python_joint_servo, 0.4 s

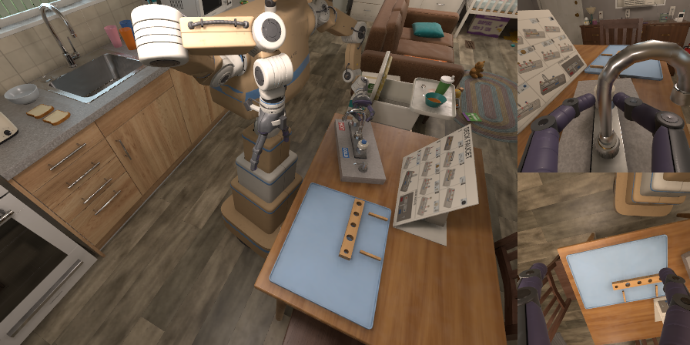R joints 150 49 -128 127 -78 35 69, 295 -337 1163, 0 0 -100, 0 100 0, 126, tips 0 -74 146, 0 74 147. L joints 38 65 -115 78 52 40 158, 344 313 916, 54 -82 -20, -84 -55 -2, 19, tips 0 19 145, 0 -17 146. Torso joints 592. Base. Camera 610 -738 1663, -44 48 -76, 76 65 -2
right.servo_j([2.621, 0.859, -2.236, 2.217, -1.355, 0.610, 1.201])
right.gripper.move(0.126)
right.move_thumb(0.000, -0.074, 0.146)
right.move_index(0.000, 0.074, 0.147)
left.servo_j([0.665, 1.136, -1.999, 1.366, 0.914, 0.703, 2.753])
left.gripper.move(0.019)
left.move_thumb(0.000, 0.019, 0.145)
left.move_index(0.000, -0.017, 0.146)
torso.move(0.592)
base.move(0.000, 0.000, 0.000)

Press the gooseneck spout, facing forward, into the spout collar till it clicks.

right.servo_j([2.621, 0.859, -2.236, 2.218, -1.355, 0.610, 1.202])
left.servo_j([0.652, 1.149, -1.994, 1.364, 0.926, 0.717, 2.759])
left.gripper.move(0.036)
left.move_thumb(0.000, 0.027, 0.146)
left.move_index(0.000, -0.026, 0.146)
